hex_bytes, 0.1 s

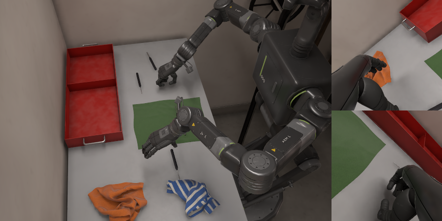R 8 1205 1111, 1 100 0, -96 1 -27, 12, tips 17 28 106, 17 66 108, 7 44 74, -10 40 66, -22 39 59. L -19 1070 656, 0 100 0, 98 0 19, 96, tips 15 12 123, 21 -106 124, 4 -106 125, -13 -107 122, -28 -104 102. Base. Camera 1234, 0 79 62, 100 0 0

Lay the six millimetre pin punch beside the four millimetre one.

6EB81C7FF8098037DBE05800800800800800800800800800800800800800800800800800800800800800000800800800800800800800800800800800800800800800800800800
